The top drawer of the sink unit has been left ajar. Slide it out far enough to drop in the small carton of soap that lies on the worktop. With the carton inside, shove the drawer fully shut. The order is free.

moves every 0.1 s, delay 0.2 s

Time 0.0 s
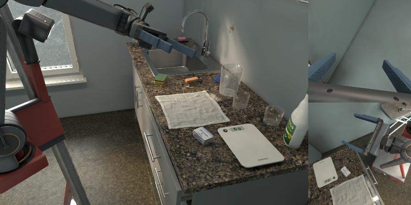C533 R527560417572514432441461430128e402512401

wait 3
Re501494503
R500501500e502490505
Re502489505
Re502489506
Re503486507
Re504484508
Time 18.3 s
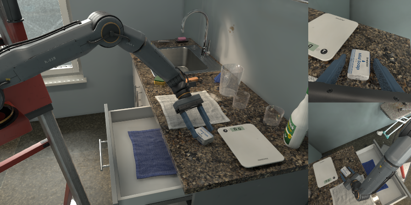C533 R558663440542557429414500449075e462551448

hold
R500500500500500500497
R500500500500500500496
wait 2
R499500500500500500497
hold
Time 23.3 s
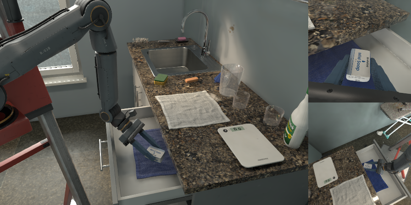C533 R508688432574557464456500410055e452541455

R515517492
R511514495
R506512497
R503510498
R502508498
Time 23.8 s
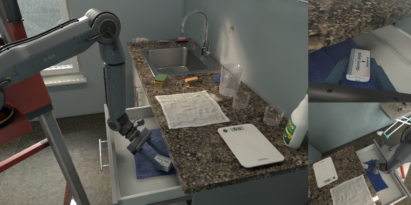C533 R515696429574557464456500410055e458549452

R502504499
hold
hold
R500501500500500500521
hold
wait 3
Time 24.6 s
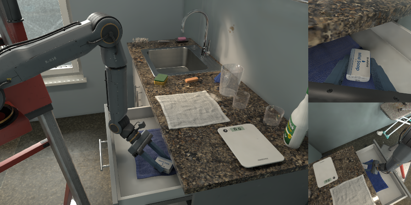C533 R516699428574557464456500410055e459552451

hold
hold
hold
hold
R496495502
R491489504
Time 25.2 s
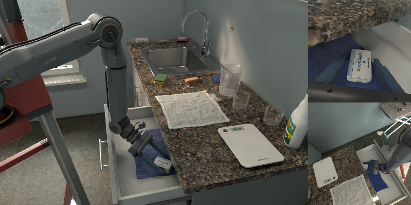C533 R516699428574557464456500410076e460552451

R484480508
R479473509499500500460
R475466500498500499460
R474463488496499497460
R472467474495499495500
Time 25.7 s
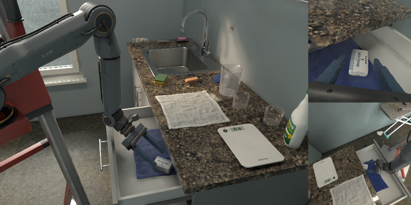C533 R508689431574557464457500410076e454544455

R471473465494500492460
R470479459495501491461
R468484458496503490500
R467488456496504489500
R467491457496504489500
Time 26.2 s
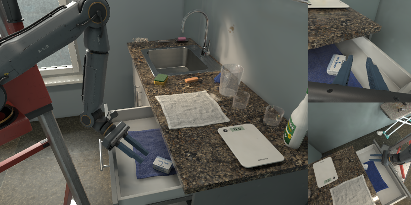C533 R492673414580545460457498410035e449536455

R467492455495504490500
R467491455494505490500
R467492455494504489500
R466494456493503490500
R467501457493501494500
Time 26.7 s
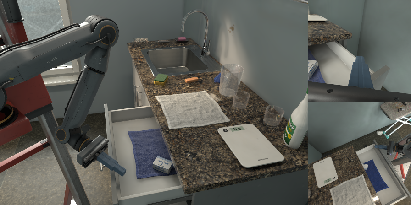C533 R473667387584523451450500413000e456562459

R468510461494499498500
R474526473499496504500
R481538490505493509500
R490540508508491511500
R498536523509490512500
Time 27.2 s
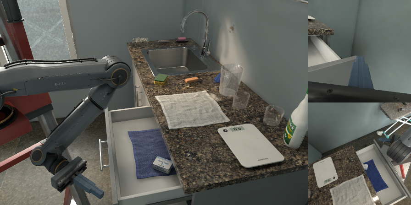C533 R458677371587522455455496411000e468595444

R501530535508490512500
R501524538507490511500
R500516532504492508500
R500510519502496505500
R499504510501498503500
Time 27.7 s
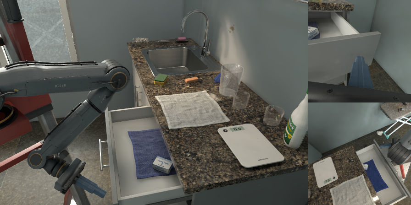C533 R457692387586543474471500404000e462594453

hold
hold
hold
R506500501
R512500503
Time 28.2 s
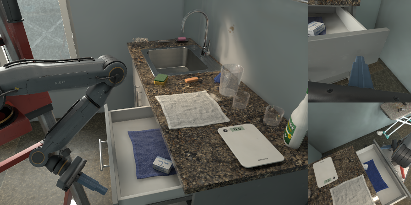C533 R457693389586546476473500404000e460592455

R518499504
R522499505
R530499507
R537499509500500499500
R542499510
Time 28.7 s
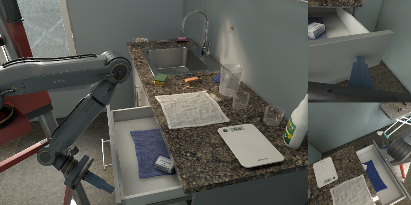C533 R465693391585546476473500404000e466585448

R546499511
R547499511
R547499511
R547499511
R547498511
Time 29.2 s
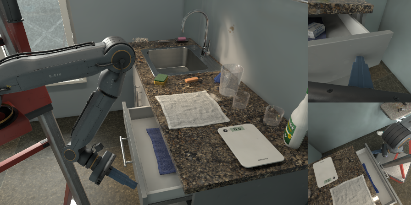C533 R488693397585546476473500404000e472568436

R546498511
R546498511
R546499512
R545499511
R539499510
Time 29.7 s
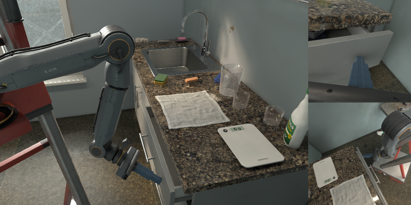C533 R515693404585546476472500404000e473556429

R531499508
R522499506
R516499504
R511499503
R509500502
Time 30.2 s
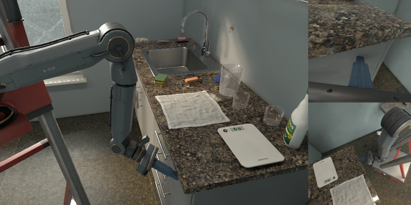C533 R531693408586546476473500404000e473554427

R510500503
hold
R510500503500499499500
hold
R509499502
R505498501
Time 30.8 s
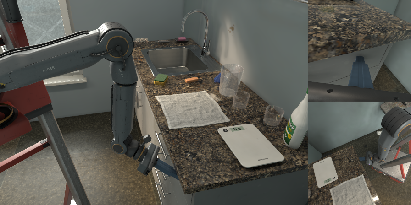C533 R531693408585546475472500404000e473554427

R498495500500499499540
R486489497500499499540
R473485493500500500540
R468481492500500500540
R468478493500500500540
R470477493500500500540
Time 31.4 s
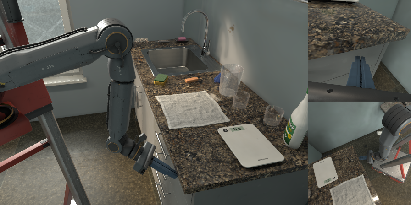C533 R523688406586546476473500404024e471548427

R474477493500500499527
R482481495
R489488497
R495495498
hold
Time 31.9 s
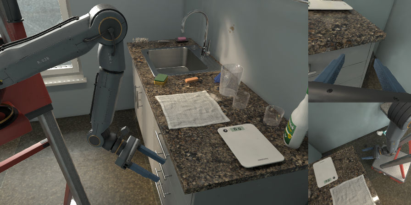C533 R510676403586545476473500404080e468540428

hold
R500500500
hold
hold
hold
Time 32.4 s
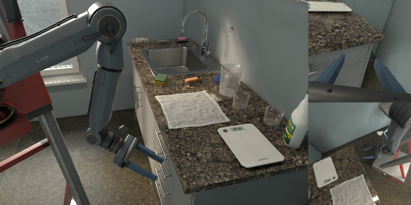C533 R509675402586545476473500404080e468540428

hold
hold
hold
hold
hold
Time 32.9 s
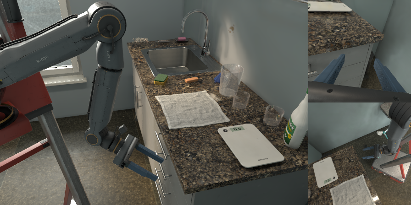C533 R509675402586545476473500404080e468540428

done
